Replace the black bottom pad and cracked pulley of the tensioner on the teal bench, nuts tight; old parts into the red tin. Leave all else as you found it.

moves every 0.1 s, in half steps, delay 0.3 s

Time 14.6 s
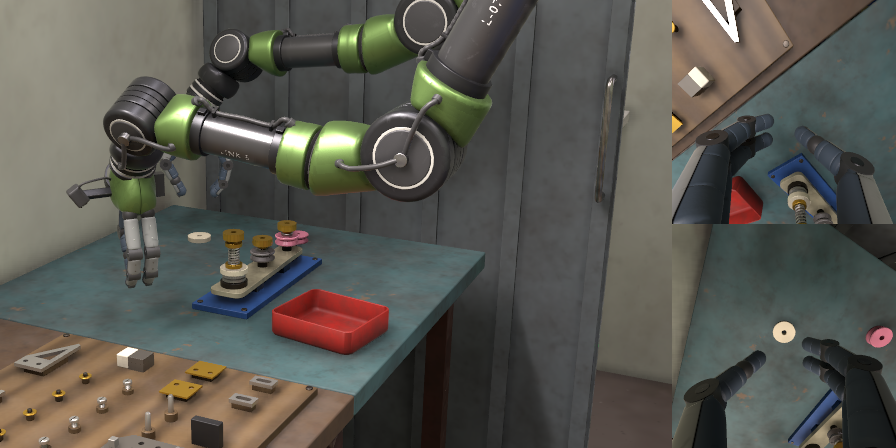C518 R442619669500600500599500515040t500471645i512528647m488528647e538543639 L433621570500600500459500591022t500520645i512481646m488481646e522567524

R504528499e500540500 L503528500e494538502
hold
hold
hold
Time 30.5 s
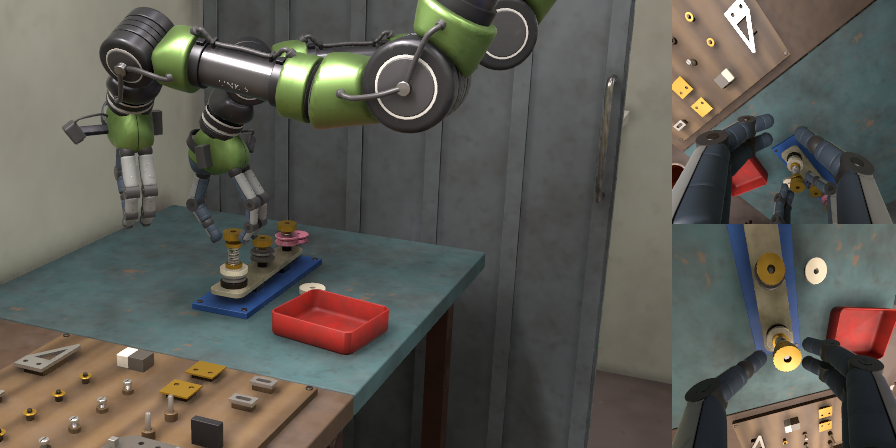C518 R463614596515598491585482450038t500472646i512528647m488527647e555541605 L433599570500600500459500591022t500520645i512481646m488481646e522546524

R507498502501652502500
R507498502500652500500
R507498502502652499500
R506496500502650499500
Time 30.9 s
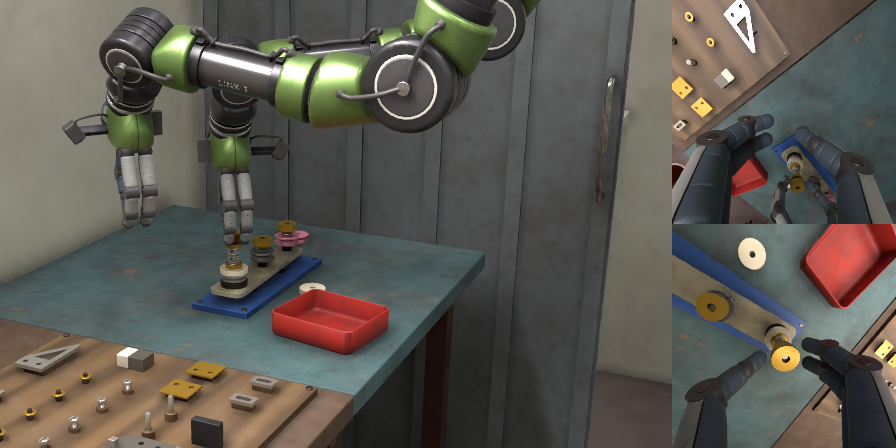C518 R464614596500598482505482402038t500472646i512527646m488527647e548537602 L433599570500600500459500591022t500520645i512481646m488481646e522546524

R507496499502650499500
R507498496499650498500
R507498496499652498500
R506496498499652498500
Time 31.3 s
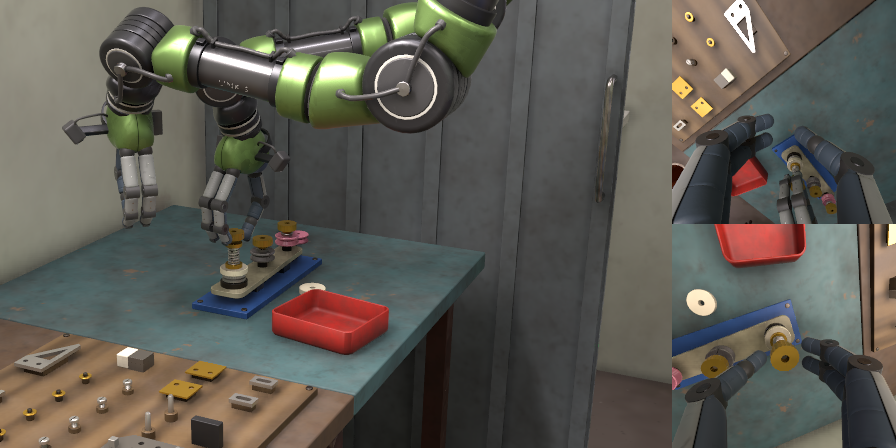C518 R464614596486598488426482435038t500472646i512527646m488527647e542531603 L433599570500600500459500591022t500520645i512481646m488481646e522546524

R504496499499652498500
R503498497499652498500
R503498497499652498500
R500498497500652500500
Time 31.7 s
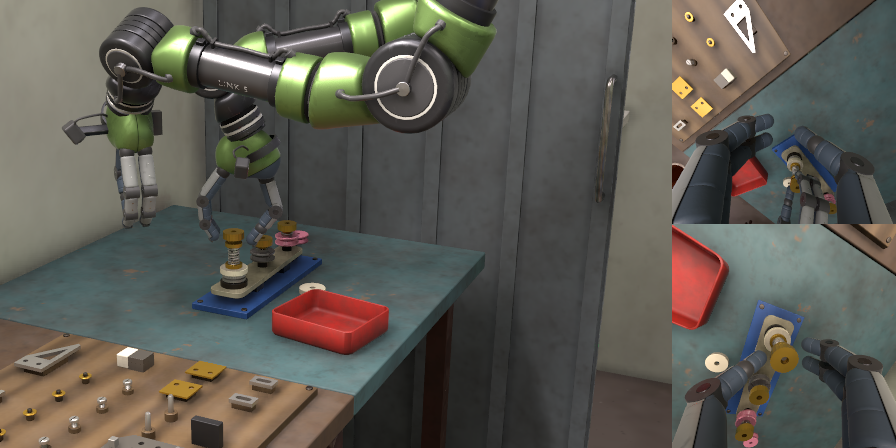C518 R464614595482598501402482506038t500472646i512527646m488527647e540530604 L433599570500600500459500591022t500520645i512481646m488481646e522546524

R500498497498652501500
R499498498498652501500
R500498500497652500500
R500498500497650500500
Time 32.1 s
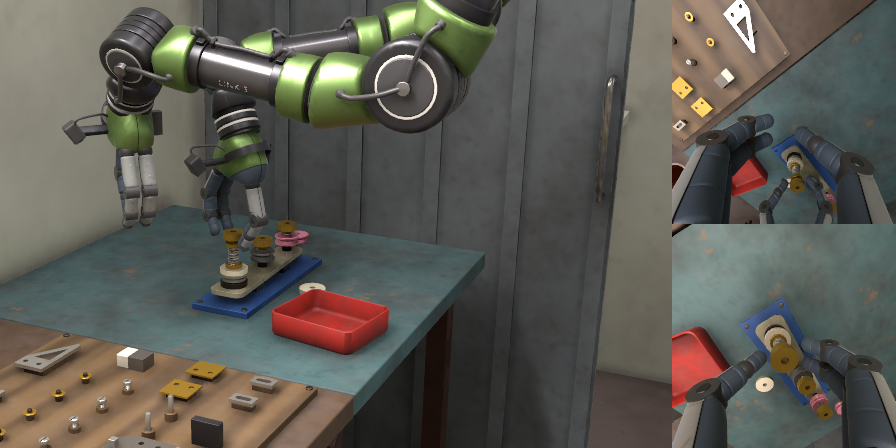C518 R464614595490598515443482580038t500472646i512527646m488527647e543533607 L433599570500600500459500591022t500520645i512481646m488481646e522546524

R498498501498650501500
R498498501498650501500
R498498501500630503500t500509500i500492500m500491500
R500496500500592503500t500505499i500497500m500496499
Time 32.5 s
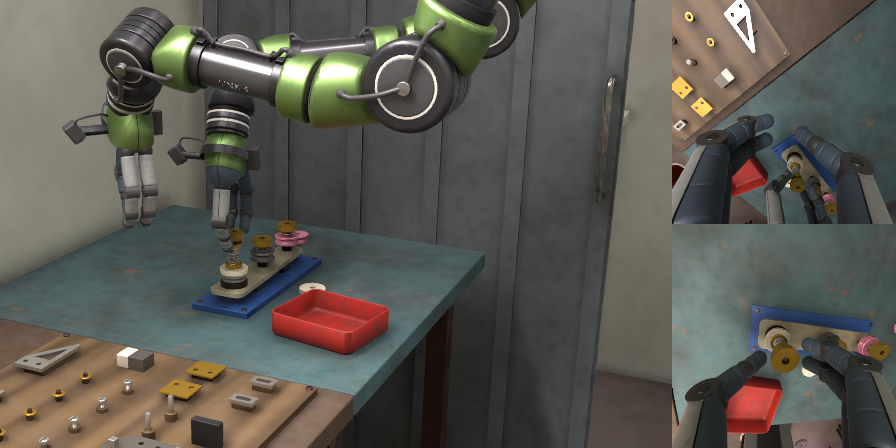C518 R463614595505598517527482594038t500472646i512527646m488527647e550538608 L433599570500600500459500591022t500520645i512481646m488481646e522546524

R502498499500552503500t500520493i500485496m500484495
Rt500505500i500495500m500495500
Rt500497502i500500501m500501501
Rt500514494i500489496m500486495
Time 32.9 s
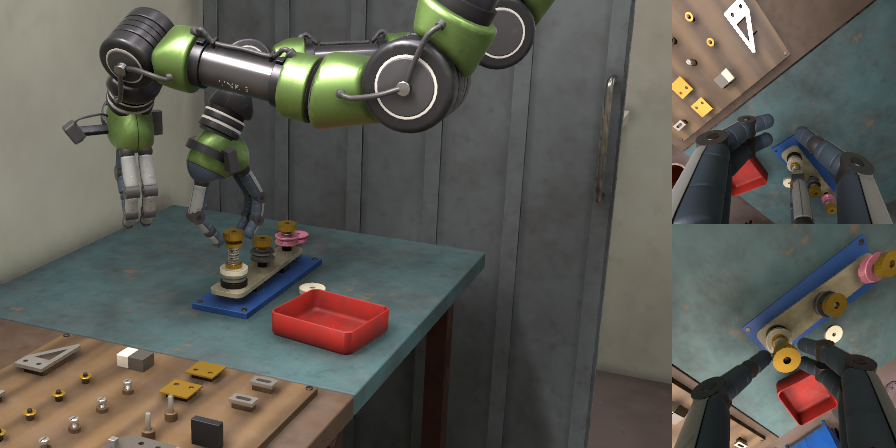C518 R463613595515598510582482554027t500478645i512523646m488522646e555541607 L433599570500600500459500591022t500520645i512481646m488481646e522546524

Rt500532481i500474488m500472487
Rt500541471i500466482m500464481
R503498500500492500500t500538473
R506496500500450500500t500538474i500465482m500463481
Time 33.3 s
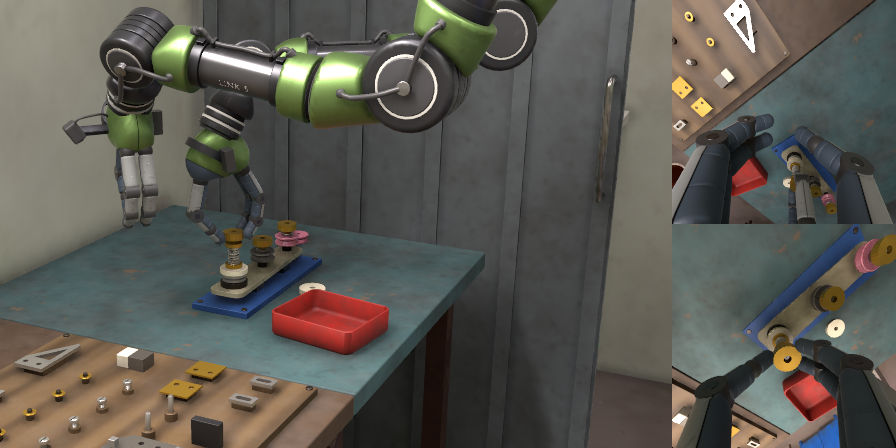C518 R463613595515599509585483549021t500482644i512519646m488520646e555542607 L433599570500600500459500591022t500520645i512481646m488481646e522546524

R507496499500404500500
R510496499500368500500
R510496499500352500500
R510496502499348498500
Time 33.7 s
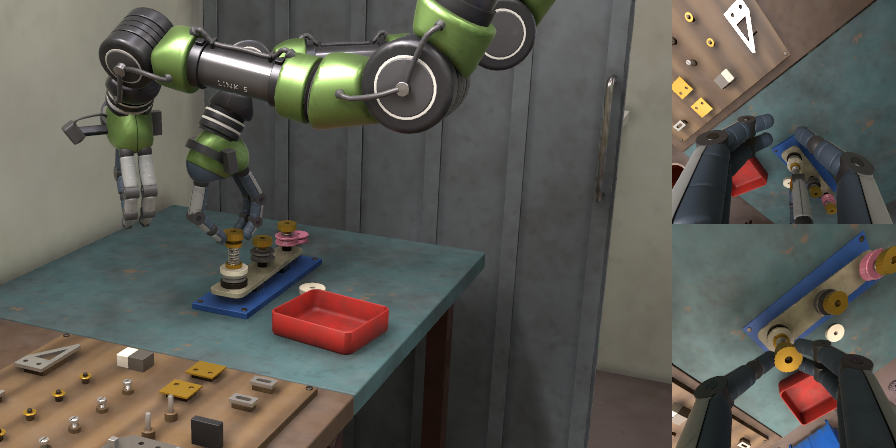C518 R463614595513598511577483561018t500484643i512519645m488520646e555542607 L433599570500600500459500591022t500520645i512481646m488481646e522546524

R510496502499346498500
R510496505499346498500
R508496506499346498500
R507496508499348498500
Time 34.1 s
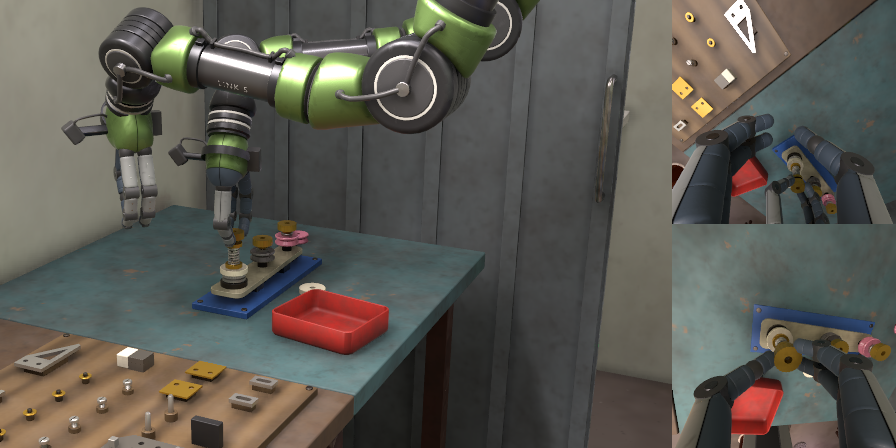C518 R464614594500598518505482598018t500484643i512519645m488520646e550539608 L433599570500600500459500591022t500520645i512481646m488481646e522546524

R505496509502348499500
R503496510502348499500
R501496510502346499500
R499496511502346499500
